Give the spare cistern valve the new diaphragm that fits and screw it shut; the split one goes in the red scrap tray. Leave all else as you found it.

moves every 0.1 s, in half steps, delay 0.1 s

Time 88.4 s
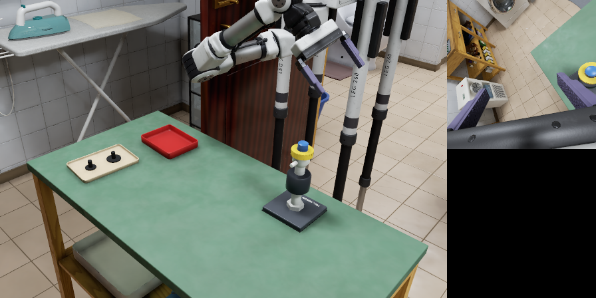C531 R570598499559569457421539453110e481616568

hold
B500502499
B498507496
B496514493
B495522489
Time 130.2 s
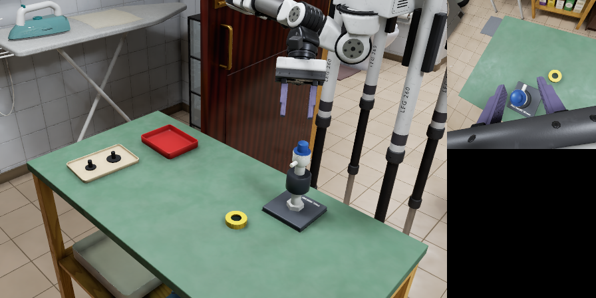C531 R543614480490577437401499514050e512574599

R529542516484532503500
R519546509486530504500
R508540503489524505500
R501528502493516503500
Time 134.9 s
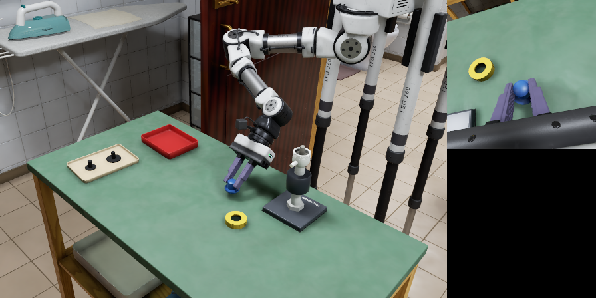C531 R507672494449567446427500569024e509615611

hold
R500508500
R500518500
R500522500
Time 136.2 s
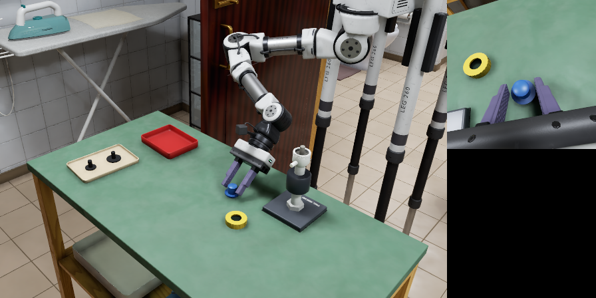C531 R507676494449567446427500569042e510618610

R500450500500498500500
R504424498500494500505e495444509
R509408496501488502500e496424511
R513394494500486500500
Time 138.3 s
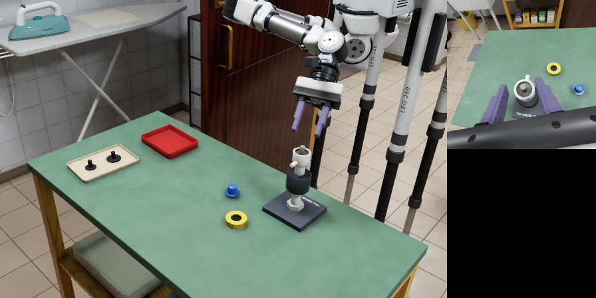C531 R549626483469567432409499541044e509580592

R494534485
R493542483
R493536483
R496522491
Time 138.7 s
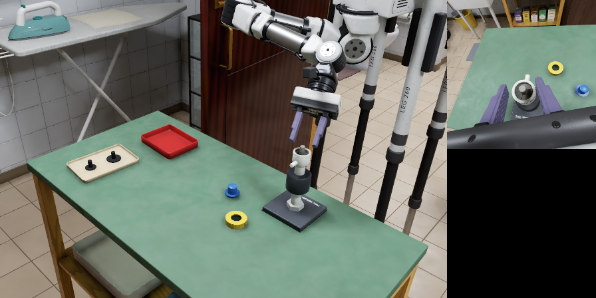C531 R548632480469567432409500541044e508583590

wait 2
R500500500500500500460
R500500500500500500460
R500500500500500500460
hold
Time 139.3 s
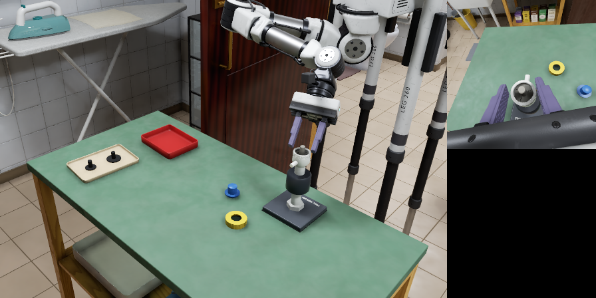C531 R547634479469567432409500541044e508585589

hold
R500500500500500500472
hold
hold
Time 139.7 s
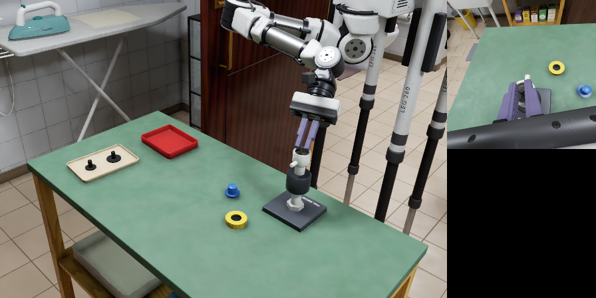C531 R547634479469567432409500541011e508585589

hold
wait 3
R500476500
R495454504500504500500
R472446525500512500500e509466535
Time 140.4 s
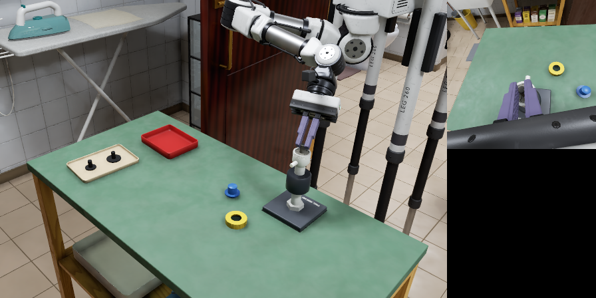C531 R547631479469567432409500541011e508584589

R445458548499522498500e511470565
R424482566500528500500e509488581
R416506573500530500500e512504582
R413524575500528500500
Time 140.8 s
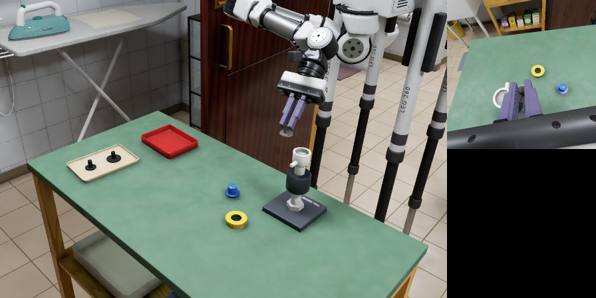C531 R536625489460567438416500554011e510579600

R413532575500524500500
R417536575500520500500
R417538575501518502500
R416540573501520502500e530524583
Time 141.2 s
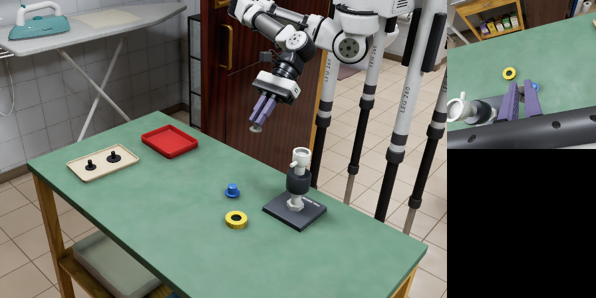C531 R518631505450567445426501567011e513584619

R416540573500522500500e532522573
R417540575500524500500e532524569
R417540575500524500500e532524564
R419542574500524500500
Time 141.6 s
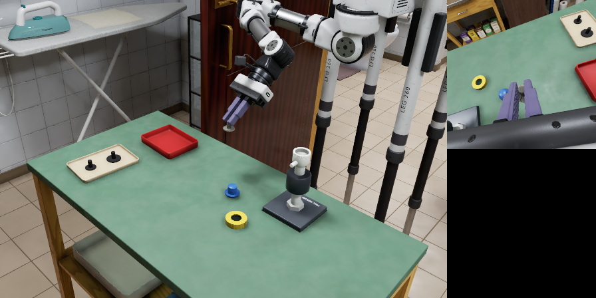C531 R501639520442567453437500578011e519590634

R419542574502522499500
R419540574500522500500
R417540575500524500500e527522538
R419540574500522500500e526518535
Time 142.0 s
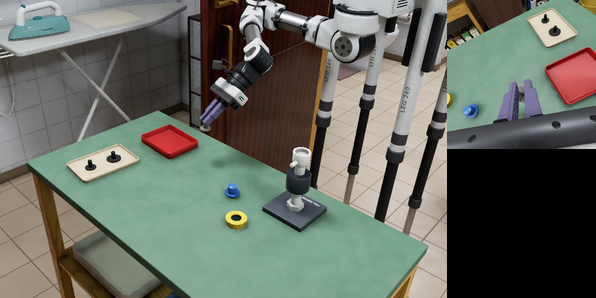C531 R484648535436567463450501587011e526596645

R421542574501520502500e524518531
R422544575501518502500
R423546573500520500500
R427546569500522500500
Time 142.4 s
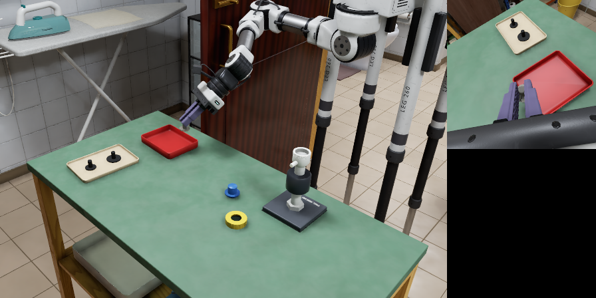C531 R468657550431567472463500593011e531600651

R436550563500524500500e503532503
R456544543500520500500
R478532520500516500500
R494514507
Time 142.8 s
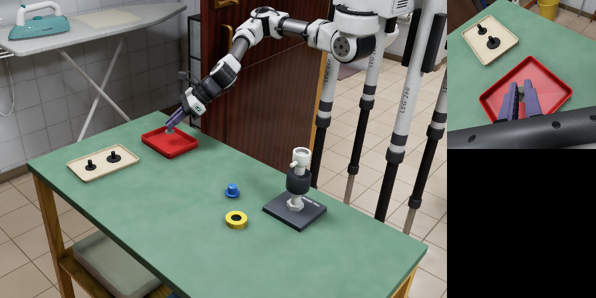C531 R456666560428567483477500597011e532607653

R499504503
R501500502500502500500
hold
hold
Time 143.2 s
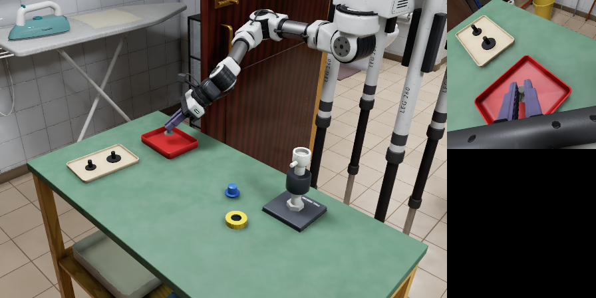C531 R456667561427567485480500598011e532609652

R499516498
R497532499
R498538501
R500532500500500500518
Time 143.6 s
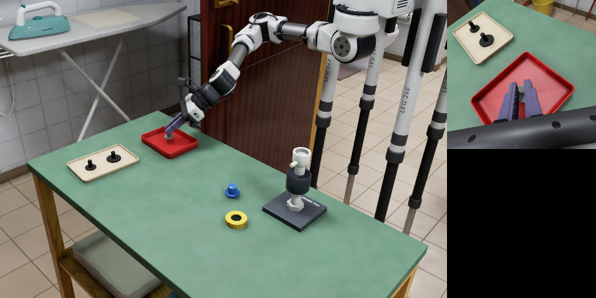C531 R455671561427567485481500598011e531611652

R502520499
hold
hold
hold
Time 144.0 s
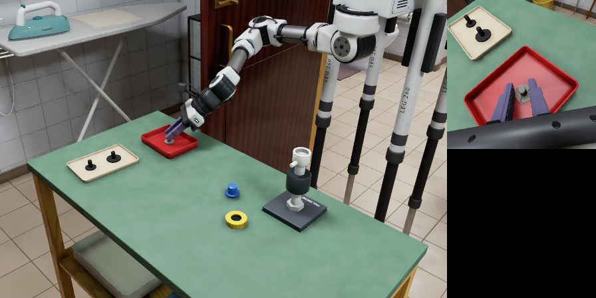C531 R456675561427567485480500598028e531614651

hold
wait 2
R500478500
R497456499500498500516e496460500
R490438491500496500500e492448497
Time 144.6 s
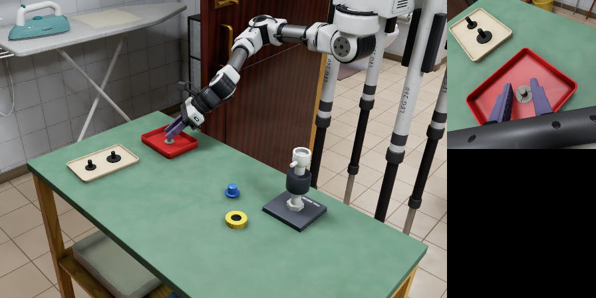C531 R456672561427567485480500598029e531614651

R475438478500492500500
R449458459500492500500
R427482442500494500500
R414496433500496500500e441496425
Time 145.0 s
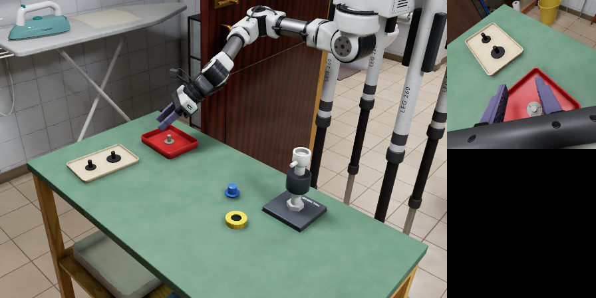C531 R448662555428567482476500597045e528605648

R413500431500496500500
R413498431500494500500
R414498433
R414502433500496500500
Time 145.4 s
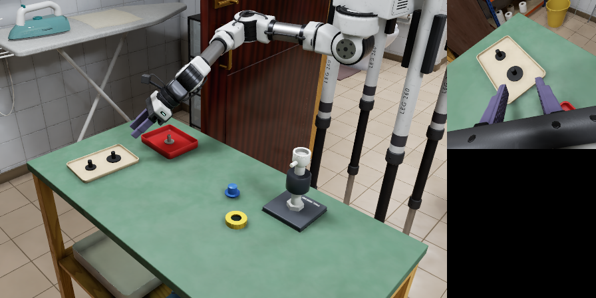C531 R431661541429567480473500596045e517605633

R414506433501496502500e464506407
R418510435501494502500
R427516442501494502500
R447526458500494500500
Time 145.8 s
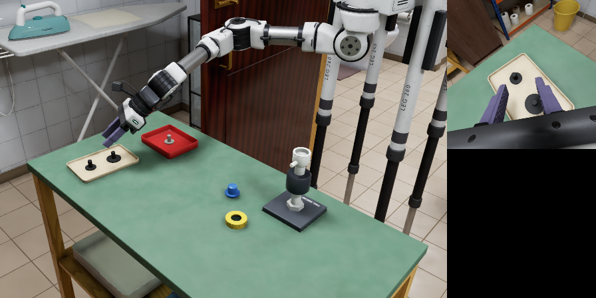C531 R414662527429567478469500595045e509606614

R467524473498494501500
R484516489
hold
hold
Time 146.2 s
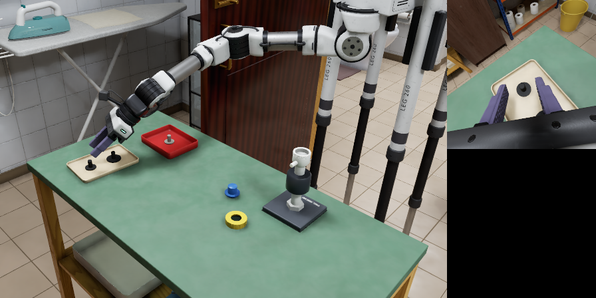C531 R408666522430567475467500594045e507610604

hold
R492518497
R483536492
R480544489
R485536491
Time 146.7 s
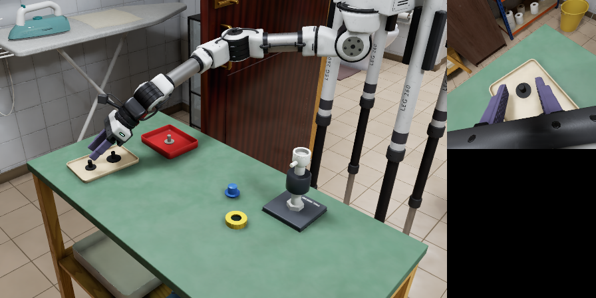C531 R406670521430567475466500594045e507612601

R491520495
hold
hold
R500500500500500500460
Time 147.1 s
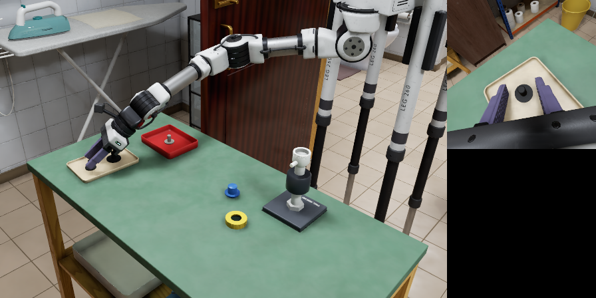C531 R404675520430567475466500594045e507615597

R500500500500500500460
R500500500500500500460
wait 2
R500500500500500500471
hold
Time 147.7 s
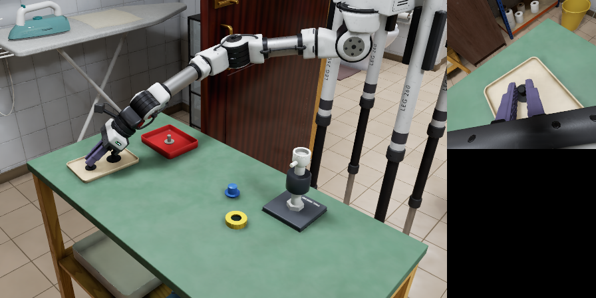C531 R404675520430567475466500594012e507615597

hold
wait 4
R504476498500496500500
R513452494500492500500
R535426489500486500500
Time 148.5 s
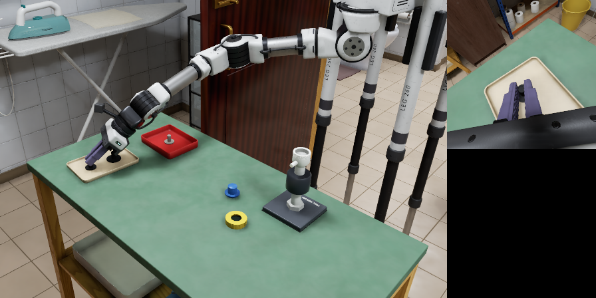C531 R404674520430567474466500594011e507615598

R557418482500484500500
R573416477500484500500
R580420474502486499500e507446547
R585424474502486499500e510444539
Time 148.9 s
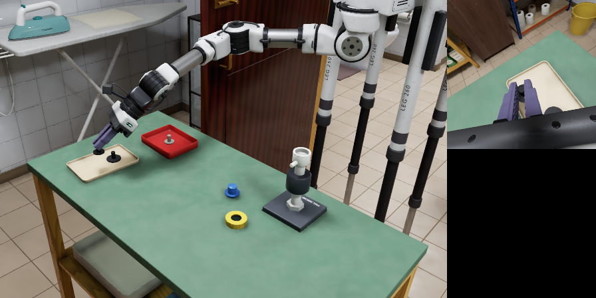C531 R414658517433567468457500590011e508606607

R588426473499486498500
R592432471499484498500
R594430470500482500500
R600442470500482500500
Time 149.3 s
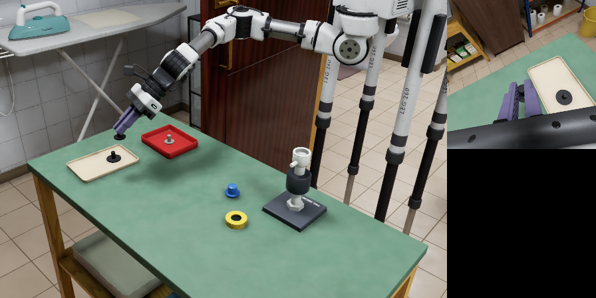C531 R432643511436567461448500585011e510596615

R604452468500482500500
R608462466499482498500
R609470466501482497500
R612480467501482497500e504478509
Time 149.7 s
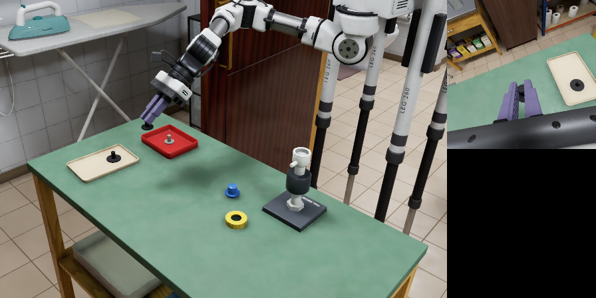C531 R453632505442567454438500578011e513589620

R614488466500482500500e502482504
R616494465500482500500e499488498
R616500465500484500500e498492490
R614500466500484500500e497488482
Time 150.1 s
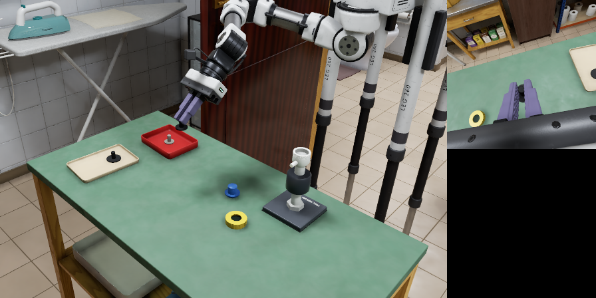C531 R476629499448567447428500570011e513586621

R614500466500484500500
R614500466500482500500
R616500465499482498500
R614502466501484497500
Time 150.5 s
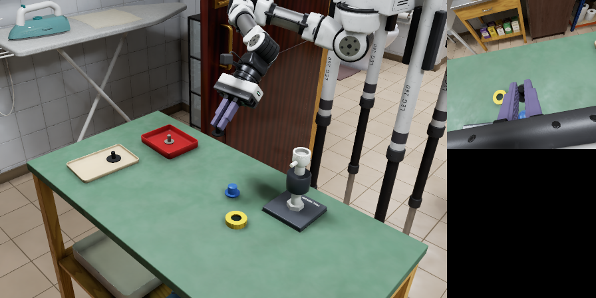C531 R500629492454567441421499561011e512584616

R614502466502484499500e488490446
R614500466500482500500e492484440
R615500468500482500500
R611500469500484500500
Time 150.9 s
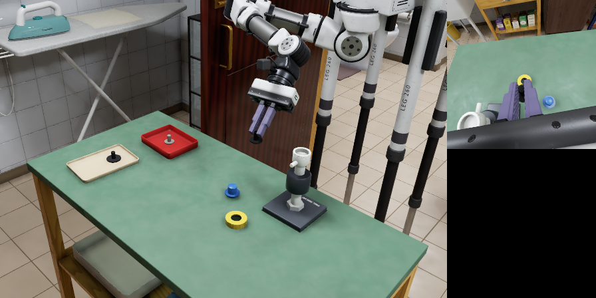C531 R523629486462567436414500551011e510583606

R605500470500486500500
R581500476499488498500
R556500484499492498500
R527500493500496500500
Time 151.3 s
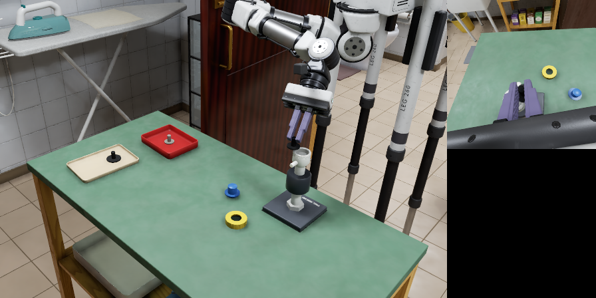C531 R544629480468567433409500542011e508582592

R512500497500498500500
hold
hold
R498500501
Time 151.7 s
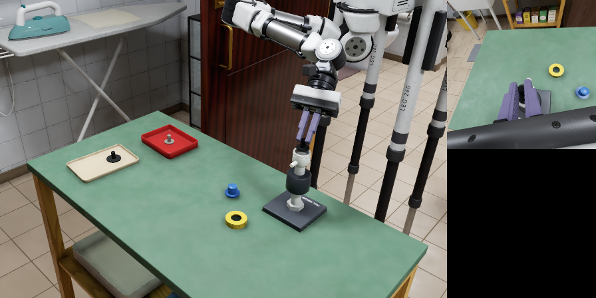C531 R547629479470567432409500541011e508582589

R498502501
R500506500
R500510500
R500512500
R500510500
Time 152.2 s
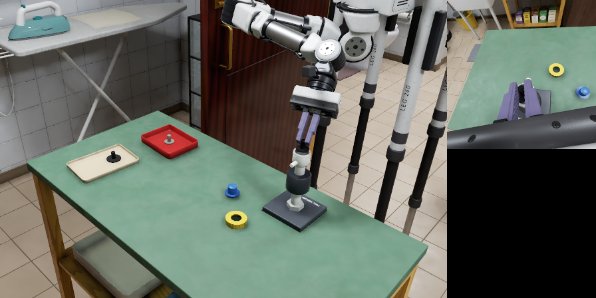C531 R547630479470567432409500541011e508582589

R500510500
R500510500
R500512500
R500512500
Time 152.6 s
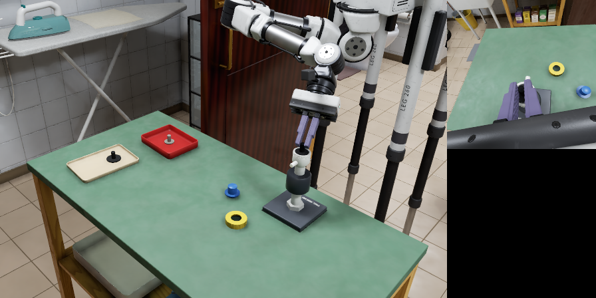C531 R547632479470567432409500541011e508584589

R500510500
hold
R500502500
hold
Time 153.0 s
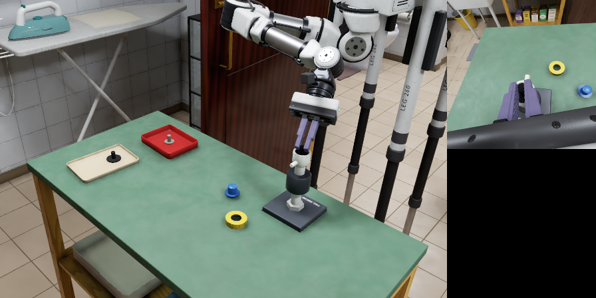C531 R547634479470567432409500541011e508585589

hold
R500502500500500500518
hold
hold
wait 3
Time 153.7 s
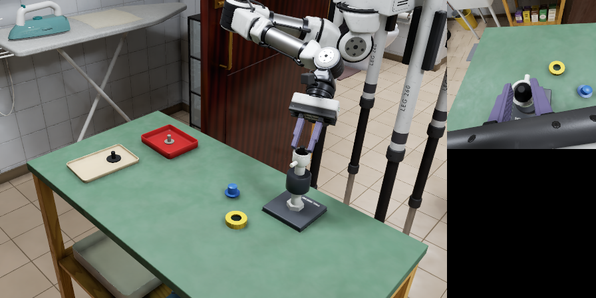C531 R547634479470567432409500541029e507585589

R500488500e504484500
R499466503500502500500
R479452511500506500522
R444454527500512500500
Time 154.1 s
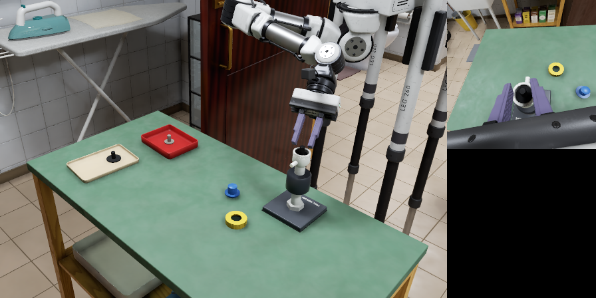C531 R547630480469567432409500541029e508582589

R413468540500514500500
R400486546500514500500
R398510546500514500500e511514587
R402534545500516500500e511522571
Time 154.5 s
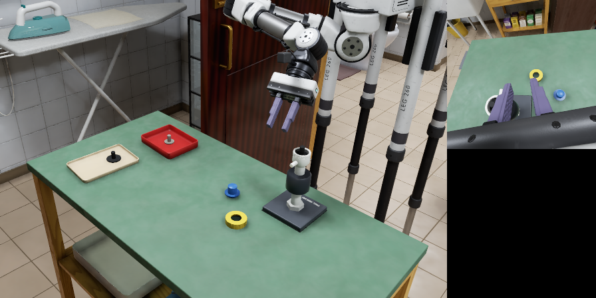C531 R530625487463567436413500550029e510581604

R416560538500516500500
R437586530500516500500
R457602521500514500500
R471610515500512500500e494570496
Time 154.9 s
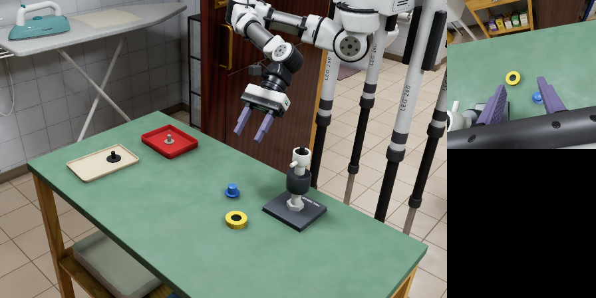C531 R514639494456567440419501559051e511588615

R481610511503512501500e492568491
R486608508503512501500
R490592507500512500500
R493568505500510500500e499548492
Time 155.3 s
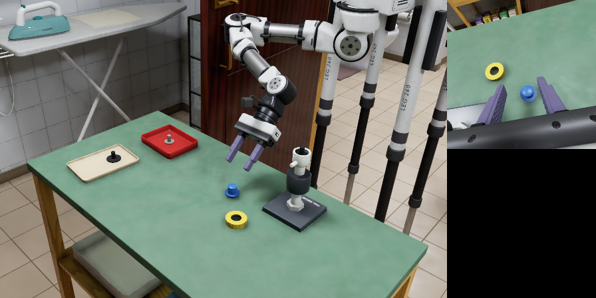C531 R510661496451567444424500565051e509603614

R495540504
R501516502500504500500
hold
R500498500500500500500
